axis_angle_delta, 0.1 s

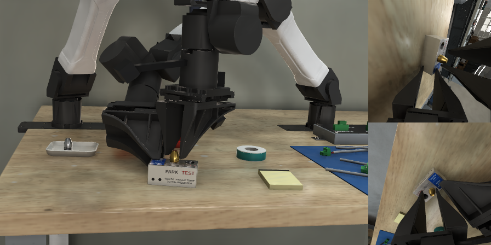R 445 -128 51, 3 -1 -100, -78 -62 -2, 26. L 417 -151 25, 82 -22 -53, 51 -16 85, 25. Camera 1105 -252 226, -96 20 -20, 19 98 5

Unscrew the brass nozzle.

right position: -0.3 0.0 0.3; rotation: 0.03 0.01 -1.00 21.3
left rotation: -0.60 -0.65 -0.47 0.1; gripper: 2.4
